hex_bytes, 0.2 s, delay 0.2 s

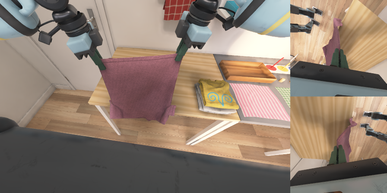R 124 232 345, -17 98 8, 12 10 -99, 3. L -159 248 313, 18 98 3, -13 -1 99, 3. Base. Head 8 55. Camera 535, 0 82 57, 100 0 0

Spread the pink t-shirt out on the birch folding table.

8A181A7EE7FD80F87EFFC76C86782A8037FE86FFE8800800800800800
